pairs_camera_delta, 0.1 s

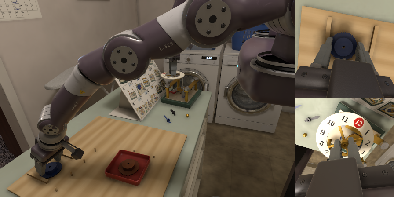R 133 -139 951, 6 89 45, -15 -43 89, 17. L -330 217 598, -37 73 58, 42 -42 80, 52. Base. Camera 478, -6 -89 -44

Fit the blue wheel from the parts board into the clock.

R: position x=+0 y=+0 z=+0 rotation rx=-0.1 ry=+0.0 rz=+0.1 grip=-17 | L: position x=-2 y=+4 z=+3 rotation rx=+0.0 ry=-0.2 rz=+0.2 | base forward=+0 left=+0 turn_left=+0.0
